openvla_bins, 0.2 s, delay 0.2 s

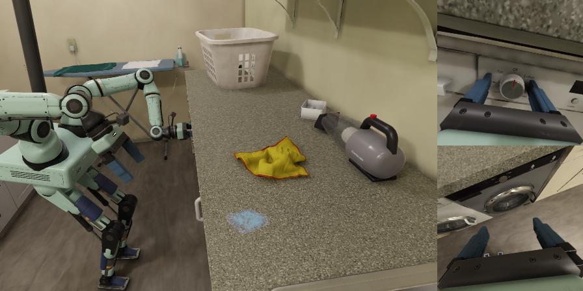R -247 63 802, 54 76 37, -6 47 -88, 94. L -88 -86 1408, 99 -11 10, 15 46 -87, 77. Camera 1365, -4 -88 -47

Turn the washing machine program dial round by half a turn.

128 128 128 128 128 128 254 128 128 128 129 128 128 111
